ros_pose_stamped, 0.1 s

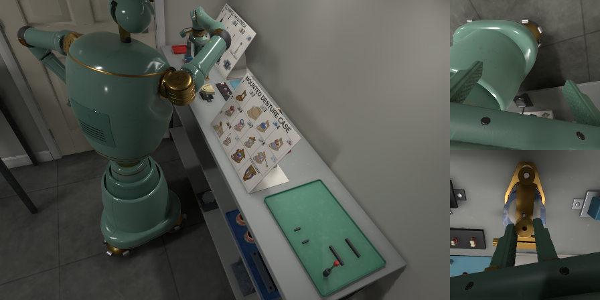R 586 -24 979, 1 -1 -100, 42 91 -1, 23. L 113 339 650, -8 -26 -96, 96 24 -15, 110. Base. Camera -638 -720 1744, 65 24 -72, 45 -88 11
right_pose: {position: {x: 0.5863, y: -0.0242, z: 0.9787}, orientation: {x: 0.217, y: 0.976, z: -0.004, w: 0.006}}
right_gripper: {position: 0.0234}
left_pose: {position: {x: 0.1130, y: 0.3390, z: 0.6500}, orientation: {x: 0.604, y: 0.785, z: -0.129, w: 0.047}}
left_gripper: {position: 0.1100}
base: {forward: 0.0000, left: 0.0000, turn_left: 0.000}

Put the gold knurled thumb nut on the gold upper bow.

right_pose: {position: {x: 0.5837, y: -0.0224, z: 0.9745}, orientation: {x: 0.218, y: 0.976, z: -0.003, w: 0.005}}
right_gripper: {position: 0.0000}
left_pose: {position: {x: 0.1130, y: 0.3388, z: 0.6501}, orientation: {x: 0.604, y: 0.785, z: -0.129, w: 0.047}}
base: {forward: 0.0001, left: 0.0002, turn_left: 0.000}
